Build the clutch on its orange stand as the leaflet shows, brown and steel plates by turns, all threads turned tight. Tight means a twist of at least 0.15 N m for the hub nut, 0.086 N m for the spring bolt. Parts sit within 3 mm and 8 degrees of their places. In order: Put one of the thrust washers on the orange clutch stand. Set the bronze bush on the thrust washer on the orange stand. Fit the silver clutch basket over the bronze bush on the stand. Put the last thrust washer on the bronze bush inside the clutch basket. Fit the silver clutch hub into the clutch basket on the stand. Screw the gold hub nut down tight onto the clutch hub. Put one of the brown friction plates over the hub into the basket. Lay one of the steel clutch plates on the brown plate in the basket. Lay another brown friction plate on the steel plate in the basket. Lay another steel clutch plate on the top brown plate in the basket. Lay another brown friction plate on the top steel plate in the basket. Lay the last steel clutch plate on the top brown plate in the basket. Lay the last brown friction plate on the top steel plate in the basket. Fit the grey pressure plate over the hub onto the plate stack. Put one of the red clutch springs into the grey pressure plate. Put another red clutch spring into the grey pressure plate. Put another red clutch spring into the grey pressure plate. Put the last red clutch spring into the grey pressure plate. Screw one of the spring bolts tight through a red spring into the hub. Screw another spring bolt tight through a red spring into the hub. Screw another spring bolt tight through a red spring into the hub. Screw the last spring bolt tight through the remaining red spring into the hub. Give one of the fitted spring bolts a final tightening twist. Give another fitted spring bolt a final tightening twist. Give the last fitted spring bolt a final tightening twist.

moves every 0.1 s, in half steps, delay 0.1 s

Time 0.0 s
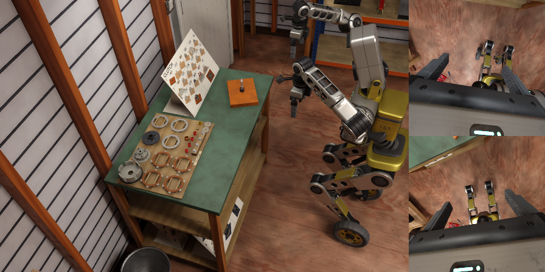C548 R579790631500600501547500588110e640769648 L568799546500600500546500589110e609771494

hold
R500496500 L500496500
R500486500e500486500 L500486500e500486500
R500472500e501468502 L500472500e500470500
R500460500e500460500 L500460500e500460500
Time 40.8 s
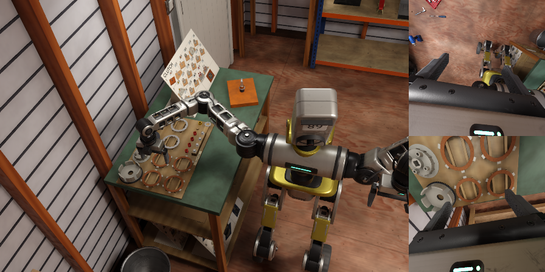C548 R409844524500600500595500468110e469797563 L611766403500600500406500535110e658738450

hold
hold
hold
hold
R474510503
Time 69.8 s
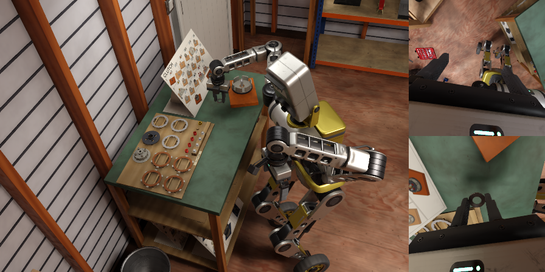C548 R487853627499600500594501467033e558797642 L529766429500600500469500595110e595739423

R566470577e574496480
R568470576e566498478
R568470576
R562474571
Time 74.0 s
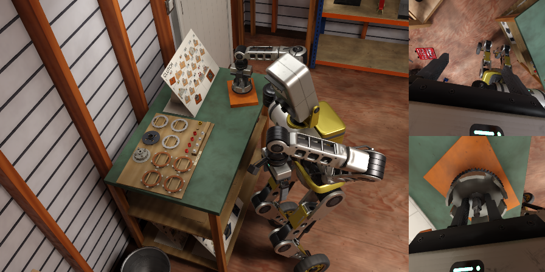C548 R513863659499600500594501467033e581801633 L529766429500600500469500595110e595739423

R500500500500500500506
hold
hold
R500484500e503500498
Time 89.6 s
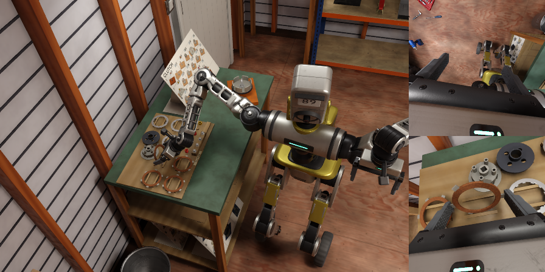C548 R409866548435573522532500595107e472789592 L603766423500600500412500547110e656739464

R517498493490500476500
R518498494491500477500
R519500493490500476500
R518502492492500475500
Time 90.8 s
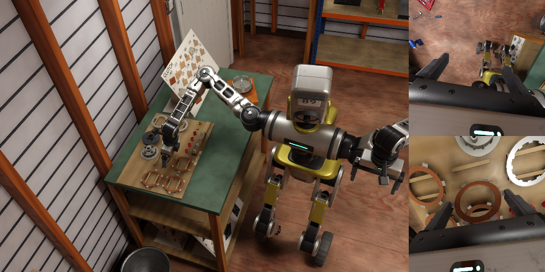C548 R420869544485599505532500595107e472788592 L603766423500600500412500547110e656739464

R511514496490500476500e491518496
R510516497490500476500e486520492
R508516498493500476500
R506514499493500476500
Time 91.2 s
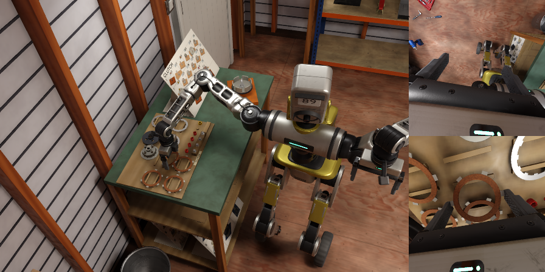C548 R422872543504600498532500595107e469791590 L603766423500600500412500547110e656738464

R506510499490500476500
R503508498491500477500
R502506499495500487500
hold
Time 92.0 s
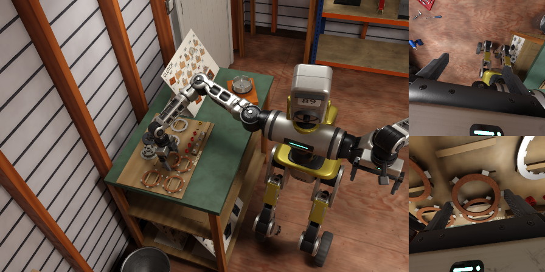C548 R424871543518598495524500597107e467793588 L603766423500600500412500547110e656739464

R533494490502466511500
R538500490502464511500
R537502488501464509500
R534508487500466507500
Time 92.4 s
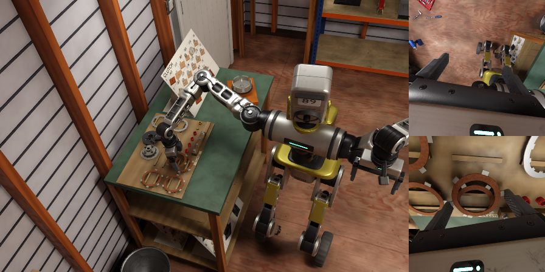C548 R432871540511599500497500600107e470790591 L603766423500600500412500547110e656738464

R531514489500468507500
R519518493499480505500
R506518499499492503500
R500512500
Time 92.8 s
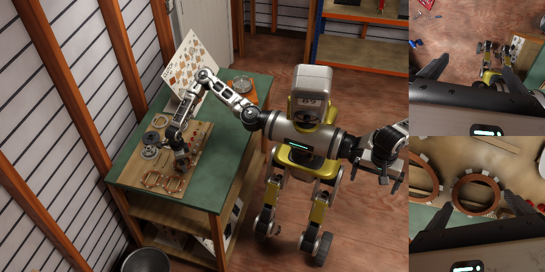C548 R437874539506600501481500598107e471789592 L603766423500600500412500547110e656738464

hold
hold
R500500500500500500510
hold
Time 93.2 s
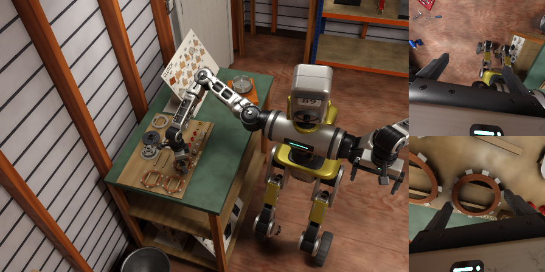C548 R436875539506600501481500598110e471789591 L603766423500600500412500547110e656739464

R500498500
R500484500e509502508
R500468500e514502513
R496454500499504503500
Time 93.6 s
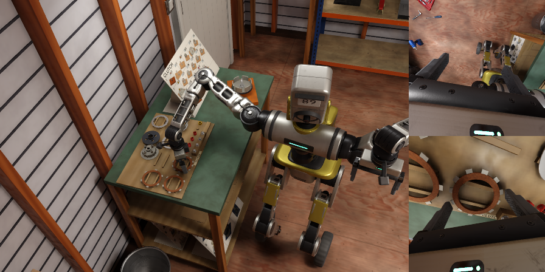C548 R436871539506600501481500598110e472790593 L603766423500600500412500547110e656739464

R487444505499508503500
R468444516499510503500
R449452527500510504500
R437470532500510504500
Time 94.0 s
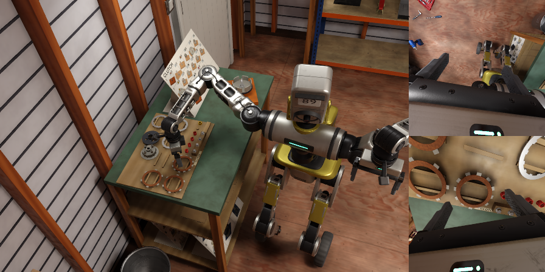C548 R430860542503600500488500599110e475789594 L603766423500600500412500547110e656739464

R437488532500510504500
R444496528500510504500
R453498523500508504500e489508493
R473500513e494510497
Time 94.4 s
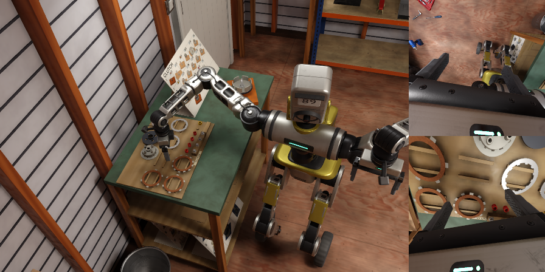C548 R417858548500600500495500600110e472789592 L603766423500600500412500547110e656739464

R491502505
hold
R500500500
R497500502500500500460
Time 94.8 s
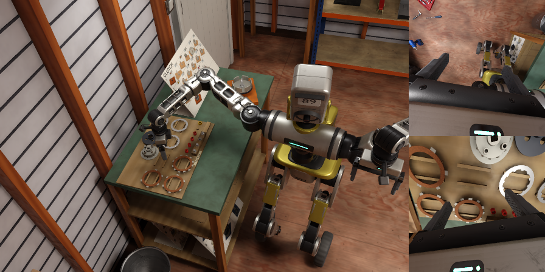C548 R416858549500600500495500600110e472790592 L603766423500600500412500547110e656738464

R477500511500500500460
R456500523500500500460
R437500532500500500462
R431500536
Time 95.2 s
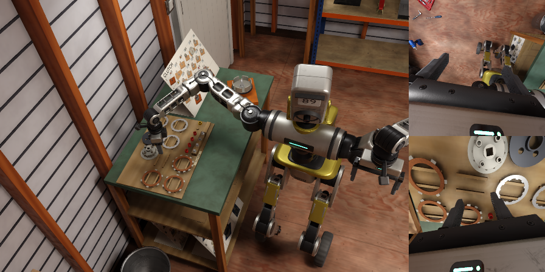C548 R407858553500600500495500600032e468791589 L603766423500600500412500547110e656739464

R432504535
R440508532
R454516524
R466524517
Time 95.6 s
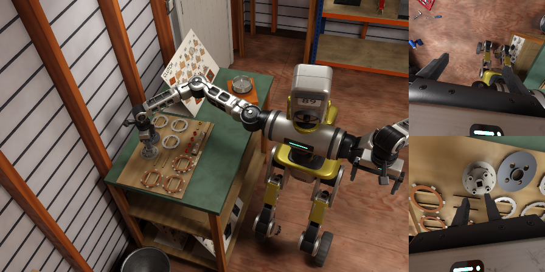C548 R394860560501600500495500600032e461794582 L603766423500600500412500547110e656739464

R481526511
R494522506
R498512501
hold
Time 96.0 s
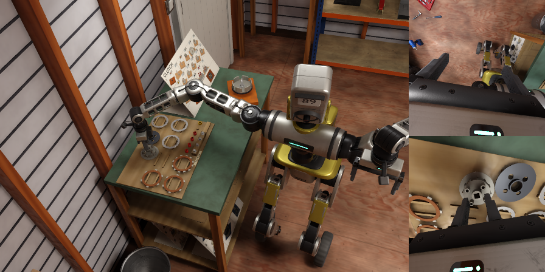C548 R391864561500600500495500600032e459795580 L603766423500600500412500547110e656739464

hold
hold
R503516501
R503532501498502501500
R502534499
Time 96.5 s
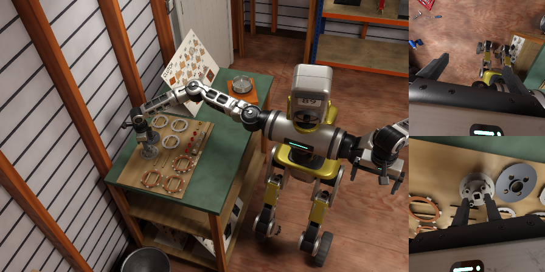C548 R392867561500600500495500600032e459795580 L603766423500600500412500547110e656738464

R500524500
R499512498
hold
R500500500
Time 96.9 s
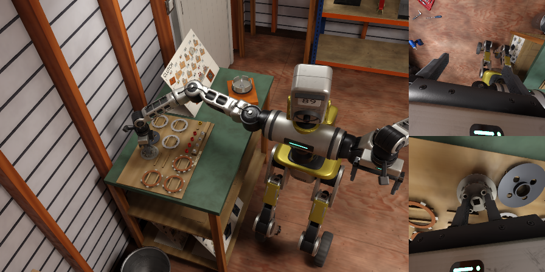C548 R392871561500600499496501600032e459796579 L603766423500600500412500547110e656738464

hold
R500500500500500500468
R500500500
hold
hold
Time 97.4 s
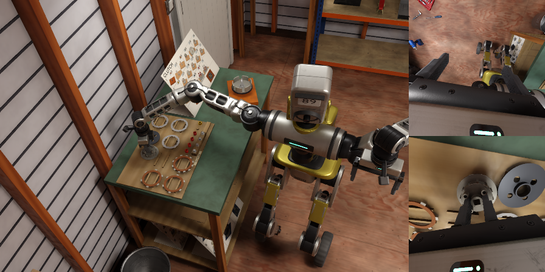C548 R392871561500600499496501600023e459796579 L603766423500600500412500547110e656738464

hold
R500498496
R500492493
R500476493500502500500
R503458498500506500500
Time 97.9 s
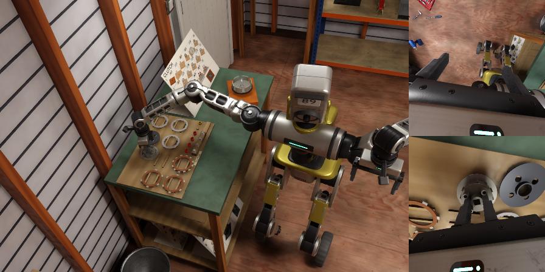C548 R392869560500600500497500600023e459795579 L603766423500600500412500547110e656739464

R516440504500516500500
R532430511500526500500e534486538
R548434519500532500500e546486547
R560442523500534500500
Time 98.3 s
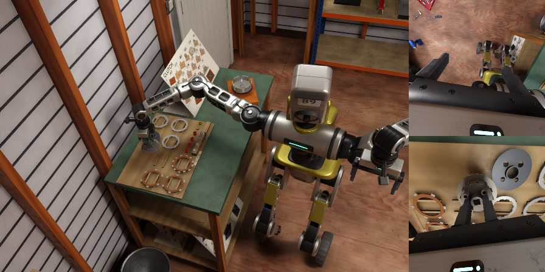C548 R398856563499600500514500599023e466792587 L603766423500600500412500547110e656739464

R565450525500534500500
R571456526499534498500
R573458527499536498500
R573458527499534498500
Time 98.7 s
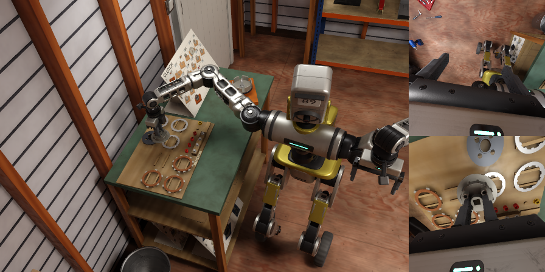C548 R413845569499600500540500592023e480787597 L603766423500600500412500547110e656739464

R569462523499532498500
R563464521499530498500
R554468517500526500500
R545474513500520500500
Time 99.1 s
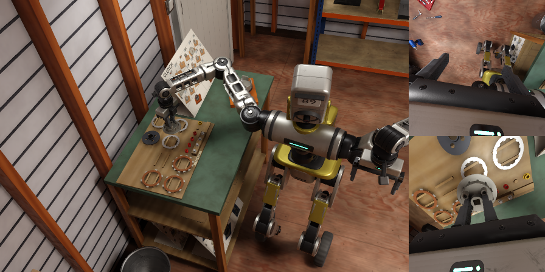C548 R427838574499600500560501580023e493783603 L603766423500600500412500547110e656739464

R534480510501510497500
R524486509
R512492505500500500500
hold
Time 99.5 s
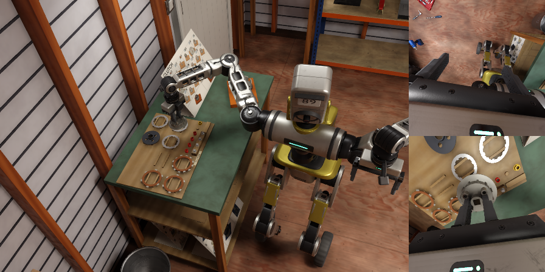C548 R433835576500600500564500577023e499782605 L603766423500600500412500547110e656739464

hold
hold
B500500497
B500500490
B500500479
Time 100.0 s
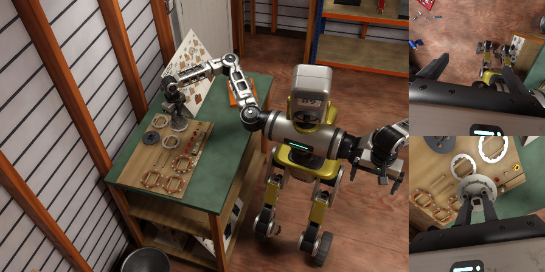C548 R433835577500600500564500576023e500782606 L602766423500600500413500548110e655739463

B500500468
R501498502 B500500458
B500500449
R501498502 L497500499 B500500440
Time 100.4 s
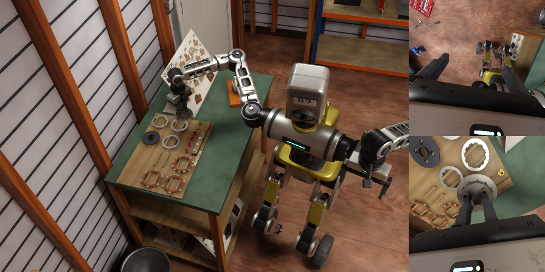C548 R442835594500600500573500568023e511782614 L590766420500600500419500559110e648739453

R501498502500502500500 B500500434
B500500429
B500500425
B500500423
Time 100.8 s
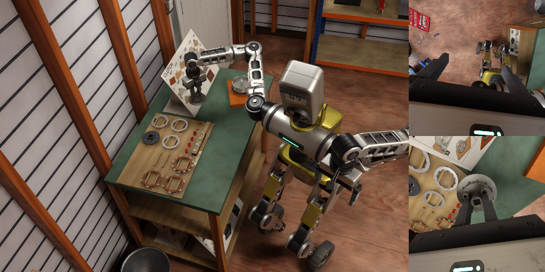C548 R461835621500600500587500550023e533782625 L568766419500600500434500575110e631738439

B500500424
B500500425
B500500428
B500500432
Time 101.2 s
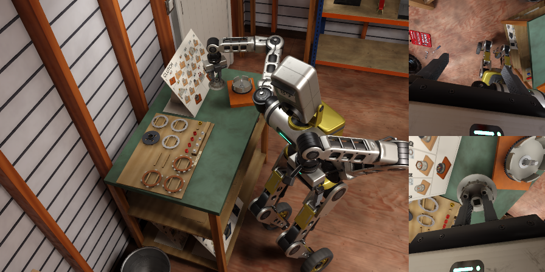C548 R488835645500600500596500528023e559782632 L545766423500600500453500588110e611738428

B500500438
B500500446
B500500455
L502500499 B500500464
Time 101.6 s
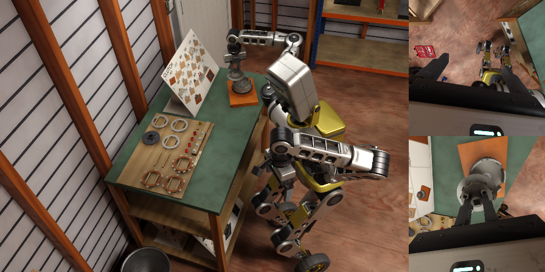C548 R510835657500600500599500512023e578782633 L528766430500600500469500595110e595738423

B500500475
R497498499 B500500486
R496498498500498500500 L501500497
hold
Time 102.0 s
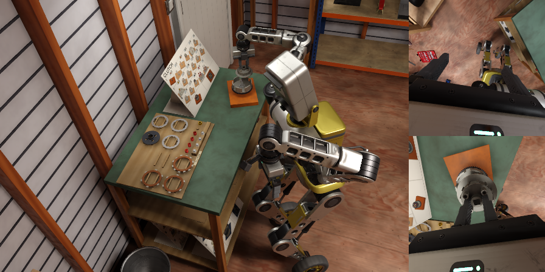C548 R517835660500600500600500507023e584782632 L524766432500600500474500596110e590739422

L502500499
hold
hold
hold
R491506496500498500500
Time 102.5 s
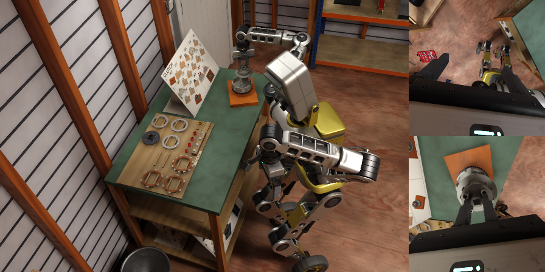C548 R517835660500600500600500507023e583782633 L524766432500600500473500596110e590739422

R482516492
R482524492500496500500
R491526496
R497522499
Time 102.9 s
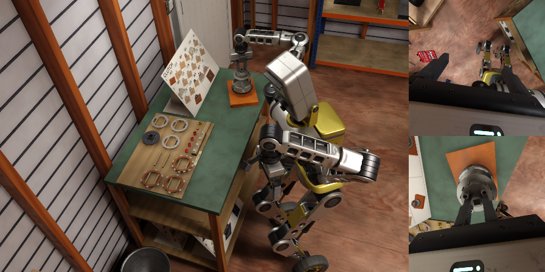C548 R514839659500600500600500510023e581783634 L524766432500600500473500596110e590739422

R499516498
R499508498
hold
hold
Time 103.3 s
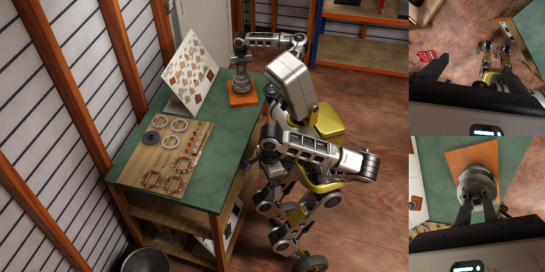C548 R513842659500600500600500510023e581783634 L524766432500600500473500596110e590739422

hold
R503502501
R503508501
R500510500
R500508500500498500500
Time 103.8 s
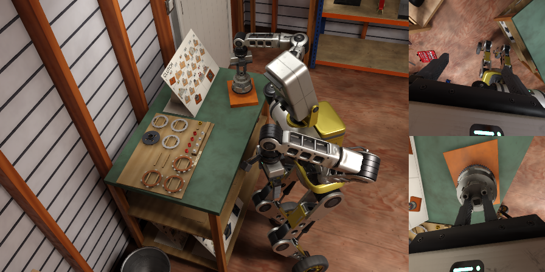C548 R514844659500600500600500510023e581784634 L524766432500600500474500596110e590739422

R500508500
R500510500
R500510500
R500508500
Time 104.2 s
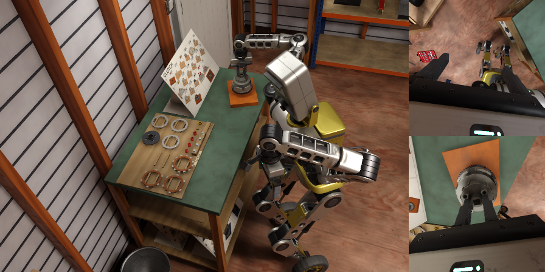C548 R514846659500600500599500511023e581784634 L524766432500600500473500596110e590739422

R501508497
R501510497
R500510500
R500510500
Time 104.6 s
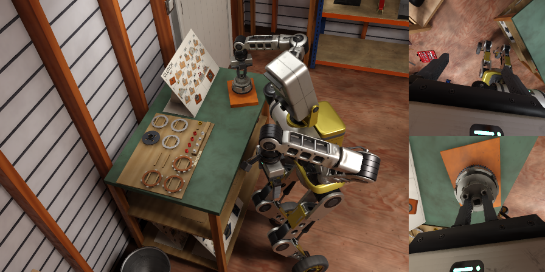C548 R514849659500600500599500511023e581785635 L524766432500600500473500596110e590739422

R500510500
R502510499
R502508499
R502508499
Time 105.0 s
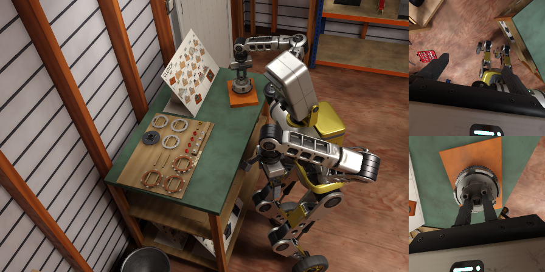C548 R513851659499600500599501511023e581785635 L524766432500600500473500596110e590739422

R502510499
R500510500
R502510499
R503510501
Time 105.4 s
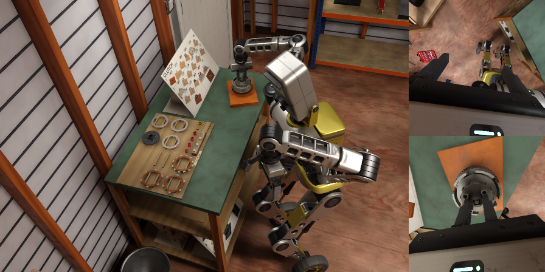C548 R513854659500600500599500511023e581786635 L524766432500600500473500596110e590739422

R503510501
R503510501
R502506499
R502502499
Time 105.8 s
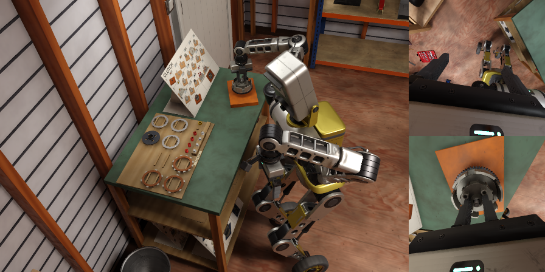C548 R513856659499600500599501511023e581786635 L524766432500600500473500596110e590739422

hold
hold
R503500501499500498510
R503500501499500498507
hold
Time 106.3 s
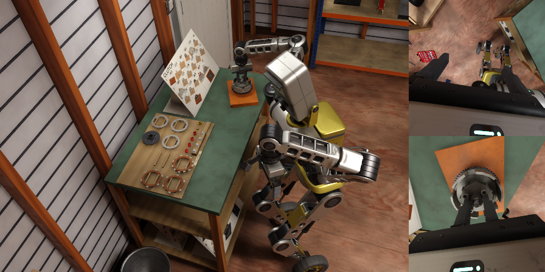C548 R514856659500600499599500510030e580786635 L524766432500600500474500596110e590739422

hold
R497496499
R497472499e503500498
R496444498500494500500
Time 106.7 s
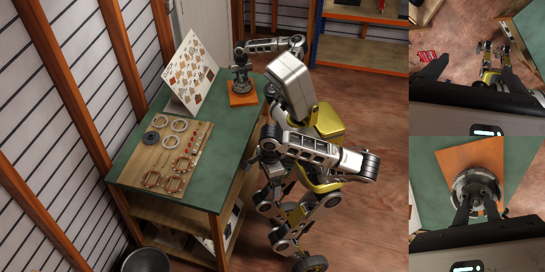C548 R514854659500600500599500511030e581786635 L524766432500600500473500596110e590739422

R480440482500462500500
R460452463500424500500
R442480448500404500500
R434506441500400500500e452518525
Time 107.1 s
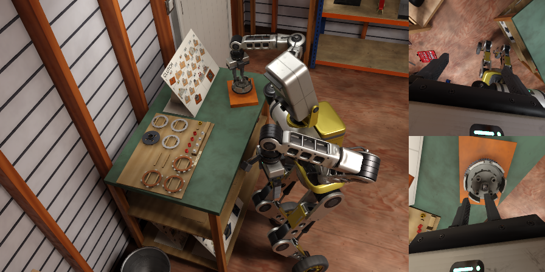C548 R506844651500600500583500556030e576785637 L524766432500600500474500596110e590739422

R430518439498400501500
R430520439498400501500
R430520439500402500500
R430520439500402500500
